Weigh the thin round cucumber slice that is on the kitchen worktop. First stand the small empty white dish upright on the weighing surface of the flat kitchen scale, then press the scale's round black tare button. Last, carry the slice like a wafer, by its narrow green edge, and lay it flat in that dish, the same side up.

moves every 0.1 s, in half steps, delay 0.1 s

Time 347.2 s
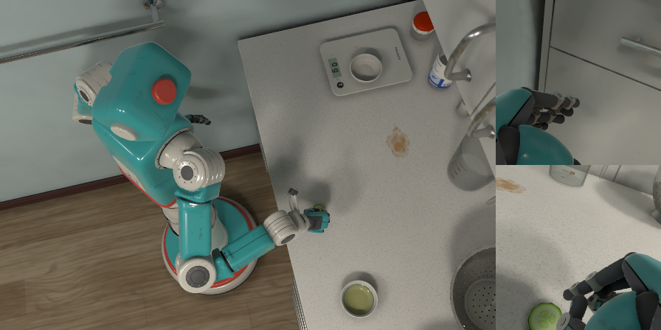C569 R523808336509584553598502480012t512518574i510551585m504529549r493527544l485526539e454779297 L442855410576545452450493414063t510508581i514431582m503430583r492430580l481431568e380796404

Ri500519495
Rt499486500i500510496
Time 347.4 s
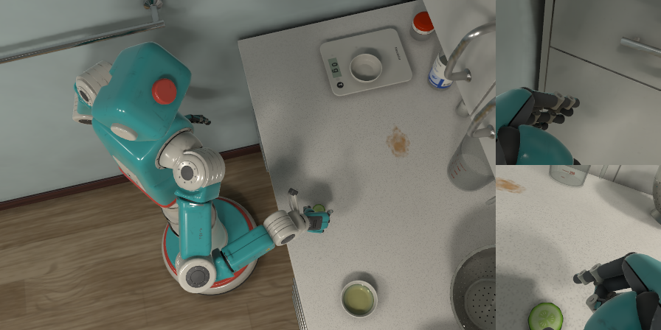C569 R523808336509584553598502480040t510497581i510565583m504529549r493527544l486526539e454779297 L442855410576545452450493414063t510508581i514431582m503430583r492430580l481431568e380796404

Ri500505497
Ri500503497
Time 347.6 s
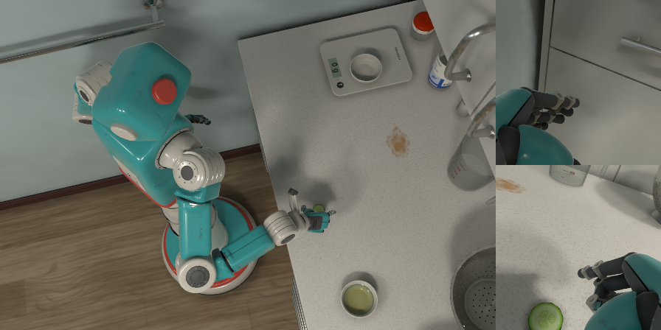C569 R523808336509584553598502480046t510493580i510567583m504529549r493527544l486525539e454779297 L442855410576545452450493414063t510508581i514431582m503430583r492430580l481431568e380796404

R498504501t500505497i500494493
R498512507t500512492i500490491
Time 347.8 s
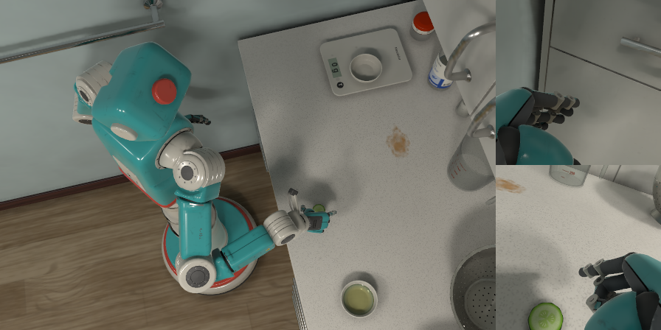C569 R523809336509584553598502480044t510493580i510566581m504529549r493527544l486525539e454779297 L442855410576545452450493414063t510508581i514431582m503430583r492430580l481431568e380796404

R500518511i500492492
R502520512t500506498i500501500
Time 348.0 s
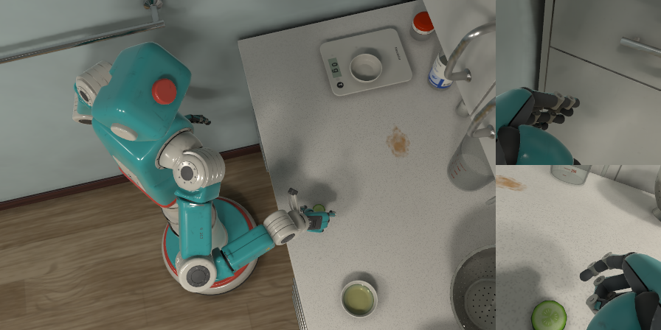C569 R524811337509584553598502480031t510502574i510558574m504529549r493527544l486525539e454780298 L442855410576545452450493414063t510508581i514431582m503430583r492430580l481431568e380796404

R502522512t500504500i501495498m500500499r500500499l500500499
R500522511t500502499i500500499m501500500r500499500l500501500
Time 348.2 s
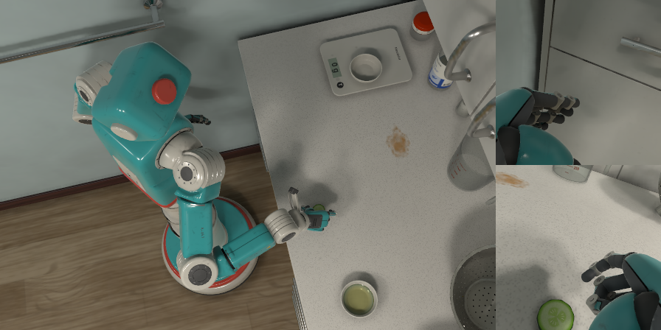C569 R524813338509584553598502480030t510504575i510559575m504529549r493527544l486525539e454782300 L442855410576545452450493414063t510508581i514431582m503430583r492430580l481431568e380796404

R499520509t500507497i500495498r500500499l500500499
R500518504t500500498i500501499m500500501r500500501l500500501
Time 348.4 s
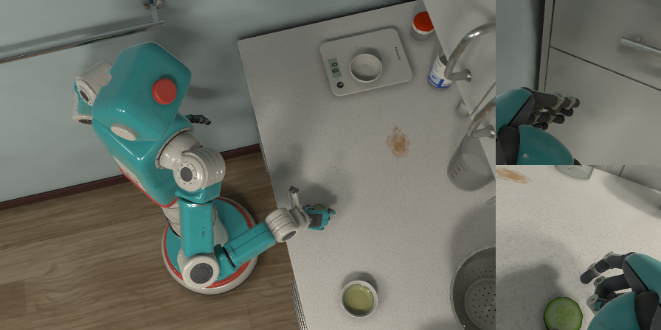C569 R524815339509584553598502480026t510507573i510557573m505529549r493526543l486526539e455783301 L442855410576545452450493414063t510508581i514431582m503430583r492430580l481431568e380796404

R501518502t500498499i500500499
R498516501
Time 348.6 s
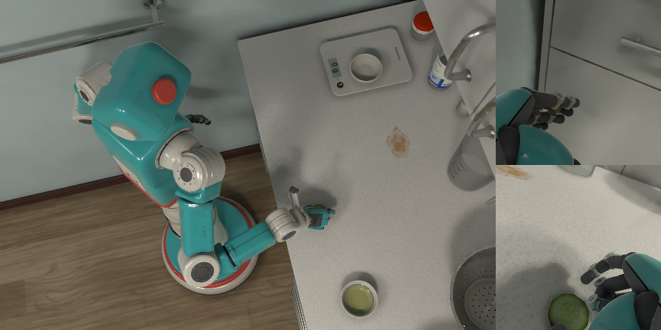C569 R524817339509584553598502480026t510507572i510556573m504529549r493527544l486526540e455784301 L442855410576545452450493414063t510508581i514431582m503430583r492430580l481431568e380796404

R497514499
R497514499
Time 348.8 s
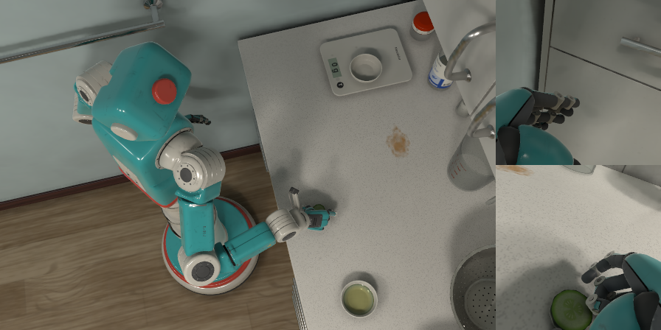C569 R524819339509584553598502480028t510505572i510557572m504529549r493527544l486526540e454785302 L442855410576545452450493414063t510508581i514431582m503430583r492430580l481431568e380796404

R498510501r500500499
R500504500
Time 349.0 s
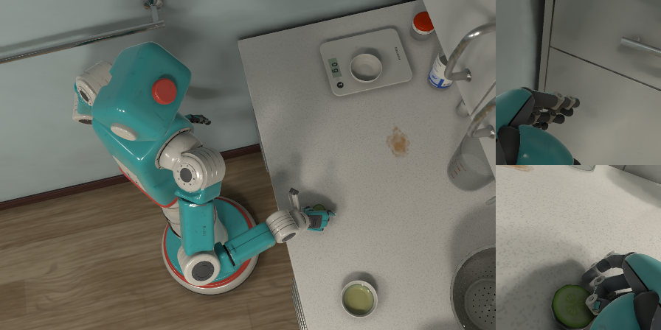C569 R524820339509584553598502480028t510505572i510557572m504529549r493527544l486526540e454785302 L442855410576545452450493414063t510508581i514431582m503430583r492430580l481431568e380796404

hold
Ri499500501
Rt499500500i499501501
Rt500505500i500495501
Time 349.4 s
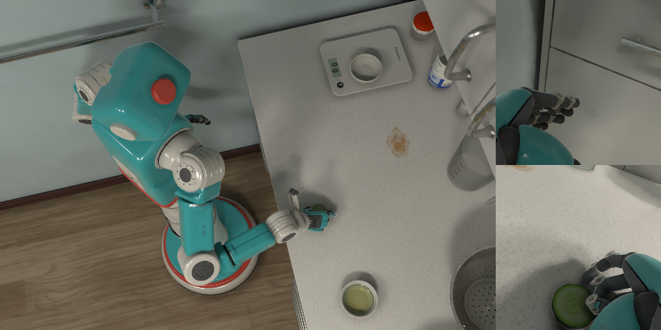C569 R524820339509584553598501480028t510505572i510556572m504529549r493527543l486526540e455785302 L442855410576545452450493414063t510508581i514431582m503430583r492430580l481431568e380796404

hold
R498500501
